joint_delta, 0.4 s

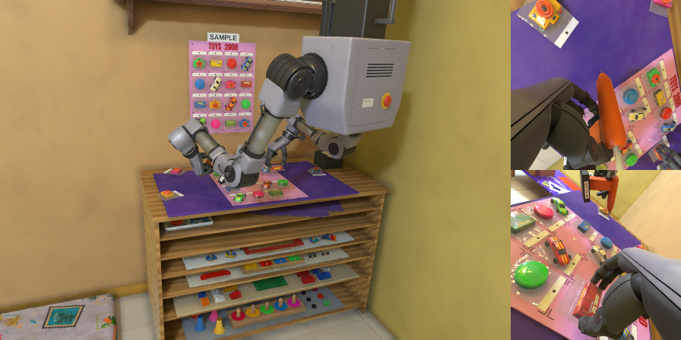R joints 24 6 83 41 -94 -66, 544 -214 811, 0 0 -100, 31 95 0, 51, tips 15 15 124, 24 81 125, 5 81 126, -12 43 56, -28 40 51. L joints 21 6 91 48 -101 90, 530 143 874, -8 -97 -23, -26 -20 95, 28, tips 16 -17 125, 23 -74 126, 5 -45 63, -12 -43 55, -28 -40 50. Torso joints 452. Base. Camera -690 937 1357, 73 -60 -32, -63 -78 4

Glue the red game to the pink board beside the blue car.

R502499497500502499485t501512499i499493499m500496499r500500500l500500500 L504501496501499500485t503488498i498516496m500500500r500500500l500500500 B507502509
